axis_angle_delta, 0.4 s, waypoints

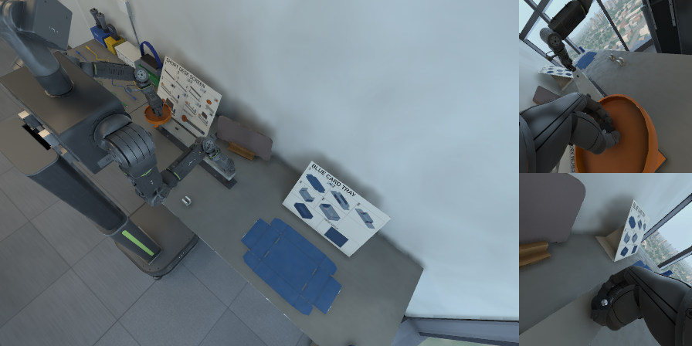R 405 -255 136, 1 1 -100, 37 -93 0, 22, tips 15 21 104, 20 55 106, 4 55 106, -9 35 47, -18 35 43. L 406 246 140, 0 0 -100, 15 99 0, 16, tips 19 -27 103, 20 -53 104, 5 -58 105, -8 -35 47, -18 -35 42. Base. Camera -65 -666 1251, 44 21 -87, 62 -78 12

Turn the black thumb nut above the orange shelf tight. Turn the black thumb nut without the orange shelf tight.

right position: -0.1 0.3 0.0; rotation: -0.10 0.09 -0.99 6.3; gripper: 0.7; thumb: 0.0 2.1 -0.6; index: -0.2 -1.2 -0.3; middle: 0.0 -1.0 -0.4; ring: 0.0 0.1 -0.1; little: 0.0 0.0 0.0
left position: 0.6 -0.1 0.2; rotation: -0.06 0.04 -1.00 6.3; gripper: 0.1; thumb: -1.2 -1.4 -0.6; index: 0.0 0.4 -0.2; middle: 0.0 1.3 -0.5; ring: 0.0 0.0 0.0; little: 0.0 0.0 0.0
base: 0.0 0.0 0.0
